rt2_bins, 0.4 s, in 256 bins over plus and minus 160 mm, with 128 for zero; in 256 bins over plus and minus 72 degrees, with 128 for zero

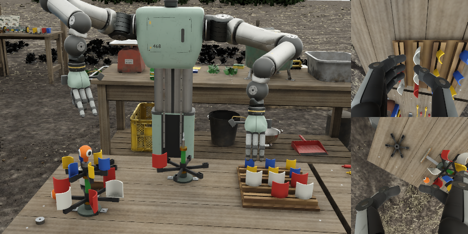R 553 -290 1132, -1 -1 -100, 81 59 -1, 36, tips 0 -27 129, 23 99 133, 0 26 131, -23 102 129. L 595 351 992, 21 0 -98, -97 11 -21, 17, tips 0 18 145, 23 -16 146, 0 -17 147, -23 -17 146. Base. Camera 1872 167 1550, -95 -7 -31, -8 100 1

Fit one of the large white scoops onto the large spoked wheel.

0 128 128 128 128 128 128 183 128 128 128 128 128 128 128 128 128 128 128 128 127 133 102 126 128 140 220 128 128 128 128 128 128 128 128 128 128 128 128 128 128 128
